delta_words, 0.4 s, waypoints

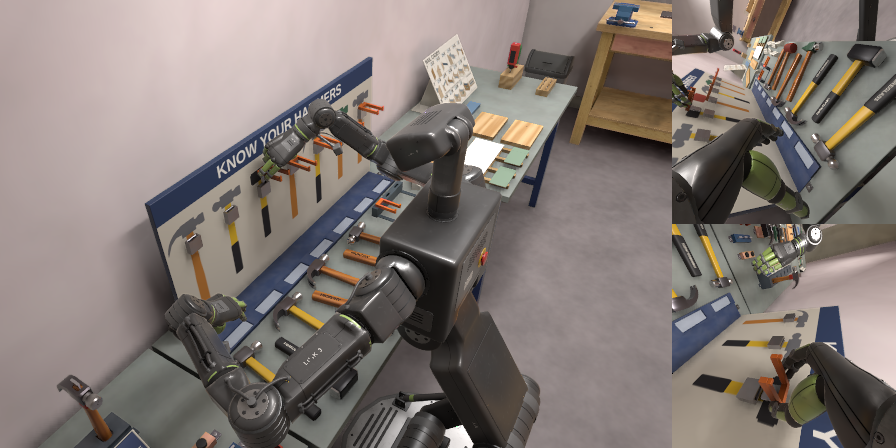R -202 795 1250, -54 77 34, -53 0 -85, 40, tips 14 19 124, 23 74 126, 6 74 125, -10 43 56, -22 42 50. L -294 982 822, -26 94 23, -67 0 -74, 96, tips 15 12 123, 21 -106 124, 4 -106 125, -13 -107 122, -28 -104 102. Base. Camera 1186, -1 62 78, 100 2 0

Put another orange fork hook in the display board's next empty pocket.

R left 6 down 2 away 4 tipaway 0 close 15t504529492i498484497m500485496r500499500l500500500 L right 0 tipaway 0 B500500500
